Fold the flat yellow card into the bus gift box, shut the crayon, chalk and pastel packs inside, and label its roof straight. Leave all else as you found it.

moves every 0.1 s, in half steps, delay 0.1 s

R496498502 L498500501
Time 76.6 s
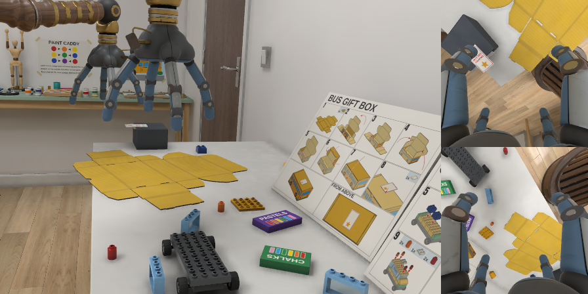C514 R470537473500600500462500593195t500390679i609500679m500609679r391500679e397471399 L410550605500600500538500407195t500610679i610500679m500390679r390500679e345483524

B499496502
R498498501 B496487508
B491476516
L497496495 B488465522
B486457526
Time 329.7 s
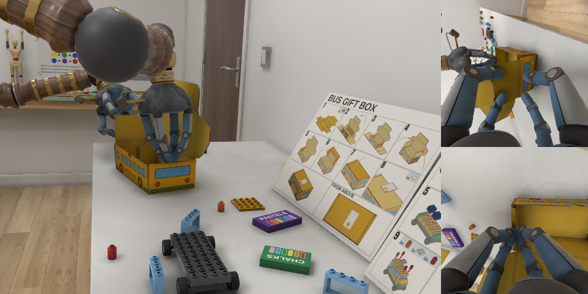C514 R472570511514599493524504597000t500493678i510501680m500511680r491502679e459503412 L433565571548547426423563490056t500538679i546501677m500462678r462499679e302550592

Li501500502
Li498500502
L504500491500502500500t500506500i503499501m500494500r494500500
L518498470501504497500i502499501
L532500454503504496500e522500500
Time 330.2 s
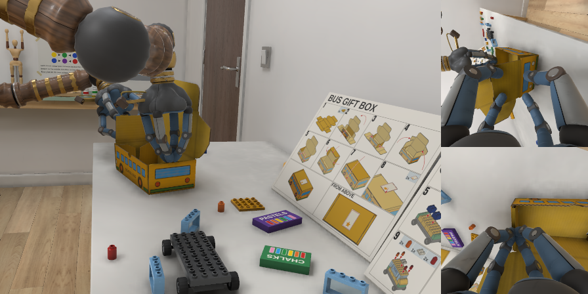C514 R472570511514599493524504597000t500493678i510501680m500511680r491502679e459503412 L434565570547547425423563490063t500542679i548501679m500459678r459500679e303550592

L533508451503502496500t500507500i506499500m500492500r492500500e520502494
L528514458505500497500t500504500i504499500m500495500r495500500e515504490
L520516469515498503500t500508500i510500500m500491500r491500500e512498501
L515516476525498509500t500507500i510500500m500493500r493500500e516486518
L512512480536498517500i510501500r494500500e526470536
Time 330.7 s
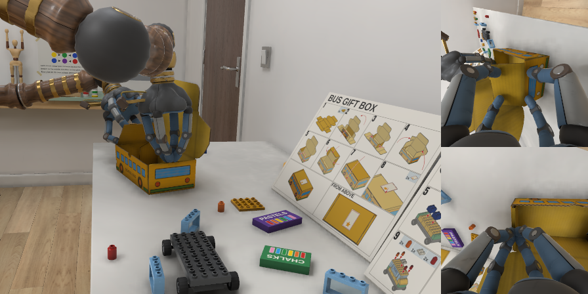C514 R472570511514599493524504597000t500493678i510501680m500511680r491502679e459503412 L441568559546553429423563497082t500551679i553499678m500449679r450500679e308550592

L512510480542496521500i507501501r495499500e537460544
L512512485541496519500e544458540
L510514488536496517500i502501501e546460532
L509518491532496515500i500500501r500500501
L507522492529496512500t500496500i498500500m500503500r504500500
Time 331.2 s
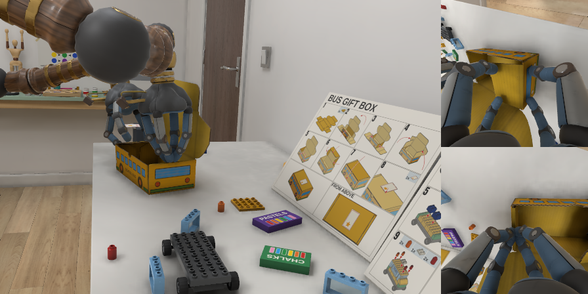C514 R472570511514599493524504597000t500493678i510501680m500511680r491502679e459503412 L444572556536581455413547514090t500555679i561500679m500445679r444500679e317540602

L506520495530496514500i495500500r505500500
L507516496532496515500t500495500i491500500m500504500r506500500
L506514499532496513500t500495500i488500500m500504500r505500500
L505514502529496512500t500495500i487500500m500504500r505500500
L505514504525496509500t500495500i488500499m500504500r505500500
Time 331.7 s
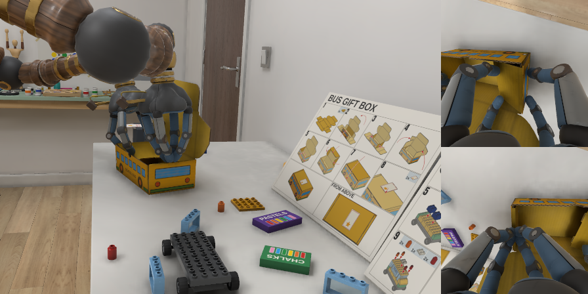C514 R472570511514599493524504597000t500493678i510501680m500511680r491502679e459503412 L445577556526595481407530522079t500549679i554500679m500450679r450500679e330532605

L503512505524496508500t500495500i492500499m500507500r508500500
L501512506522496507500t500495500i493501499m500509500r505500500
L504510507519498506500t500495500i494501499m500504500r505500500
L504508507516498505500t500495500i494501500m500504500r505500500e530480500
L501506506515498503500t500495500i500501500m500504500r505500500
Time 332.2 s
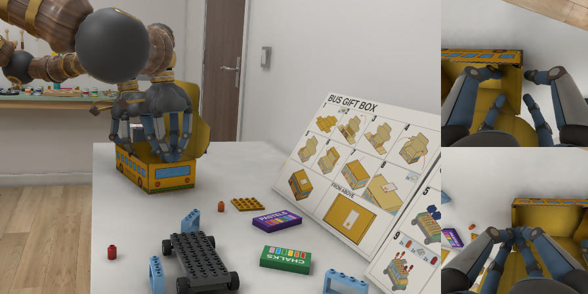C514 R472570511514599493524504597000t500493678i510502680m500511680r491502679e459503412 L446580558520598501405519524063t500541679i545499679m500458679r458500679e340527604

L499506507512498501500t500495500r505500500
L500504509t500495500m500504500r505500500
L498502510502500499500t500495500m500504500r505500500
L497500508t500495500m500504500r505500500
Lt500495500m499500500r505500500
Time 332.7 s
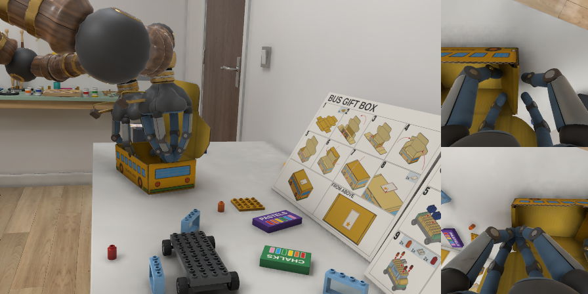C514 R472570511514599493524504597000t500493678i510501680m500511680r491502679e459503412 L446581560519598508404517524051t500533679i547499679m501463679r465500679e342525605

L499502503t500495500r506500500
Lt500495500r506500500
Lt500495500r506500500
L500504500t500495500m499500500r506500500
Lt500495500r506500500
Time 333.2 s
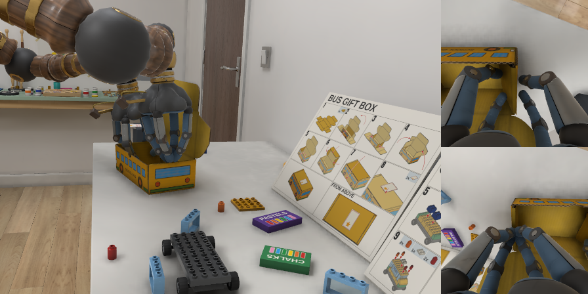C514 R472570511514599493524504597000t500493678i510502680m500511680r491502679e459503412 L446581561519598508405517524044t500525679i547499679m501462679r473500679e342525605

Lt500495500r506500500
Lt500495500r506500500
Lt500495500r506500500
Lt500498499i497501499m499503499r504500498
L501502502t500491494i483501494m499516494r515500491
